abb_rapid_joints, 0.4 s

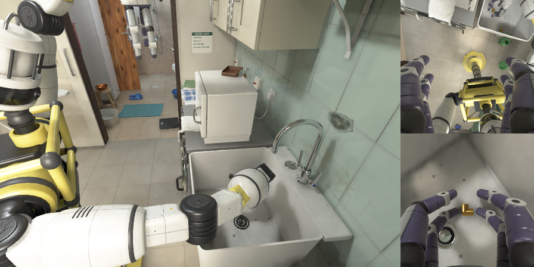R joints 88 21 -113 44 133 -79 -19, 859 -256 38, -25 38 -89, 84 55 0, 52, tips 29 -39 235, 29 39 235, -29 38 235, -29 -39 235. L joints 161 -1 -138 48 -13 115 -65, 564 93 881, 0 0 -100, -16 -99 0, 202, tips 29 117 235, 29 -117 235, -29 -117 234, -29 117 235. Torso joints 448. Camera 335 -835 1059, 40 72 -57, 87 -49 0
T_ROB_R: MoveAbsJ [88.2,21.4,-113.3,44.4,132.7,-78.9,-19.1], vmax, fine, tool0;
T_ROB_R: g_MoveTo 51.8;
T_ROB_R: Set_thumb [29.5,-38.8,234.9];
T_ROB_R: Set_index [29.5,38.6,234.7];
T_ROB_R: Set_middle [-29.5,38.5,234.5];
T_ROB_R: Set_ring [-29.5,-38.9,234.6];
T_ROB_L: MoveAbsJ [161.1,-1.4,-138.4,48.4,-13.2,115.1,-64.8], vmax, fine, tool0;
T_ROB_L: g_MoveTo 201.7;
T_ROB_L: Set_thumb [29.5,116.8,234.5];
T_ROB_L: Set_index [29.5,-116.8,234.5];
T_ROB_L: Set_middle [-29.5,-116.9,234.5];
T_ROB_L: Set_ring [-29.5,116.8,234.5];
Set_torso [448.1];

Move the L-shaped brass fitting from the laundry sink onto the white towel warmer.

T_ROB_R: MoveAbsJ [88.2,21.5,-113.3,44.6,132.7,-78.9,-19.0], vmax, fine, tool0;
T_ROB_R: g_MoveTo 19.7;
T_ROB_R: Set_thumb [29.5,-23.5,235.0];
T_ROB_R: Set_index [29.5,19.2,234.9];
T_ROB_R: Set_middle [-29.5,19.2,234.7];
T_ROB_R: Set_ring [-29.5,-19.4,234.7];
